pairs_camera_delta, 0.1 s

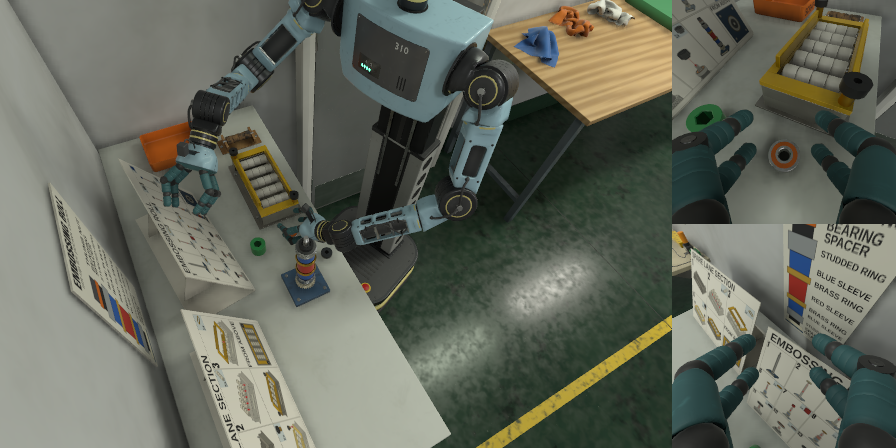R -331 -42 919, -25 97 1, -96 -25 9, 51, tips 19 -34 131, 19 34 131, -19 34 131, -19 -34 131. L -136 -3 1267, -71 -16 69, 60 -64 47, 56, tips 19 36 131, 19 -36 131, -19 -36 131, -19 36 131. Base. Camera 1893, 7 -55 -83

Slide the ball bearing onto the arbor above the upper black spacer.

R: position x=+0 y=+0 z=+0 grip=+1 thumb thumb_x=+0 thumb_y=+0 thumb_z=+0 index index_x=+0 index_y=+0 index_z=+0 middle middle_x=+0 middle_y=-1 middle_z=+0 ring ring_x=+0 ring_y=+0 ring_z=+0 | L: position x=-1 y=+3 z=+5 rotation rx=-0.4 ry=+0.0 rz=-0.5 grip=+1 index index_x=+0 index_y=+0 index_z=+0 middle middle_x=+0 middle_y=+0 middle_z=+0 ring ring_x=+0 ring_y=+0 ring_z=+0 | base forward=+0 left=+0 turn_left=+0.0
